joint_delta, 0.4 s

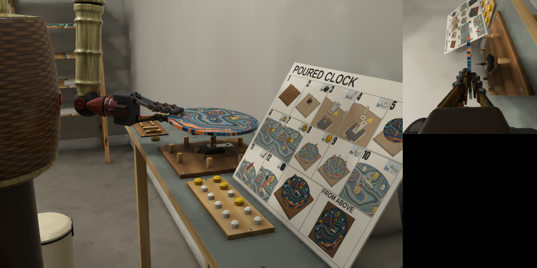R joints -43 53 70 64 81 -88 98, 494 56 110, 78 -63 -5, -4 4 -100, 8. Torso joints 472. Base. Camera 200 -1029 369, 31 91 -27, 95 -32 -1

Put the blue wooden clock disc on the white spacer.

R503523493480518498497492 B500500500
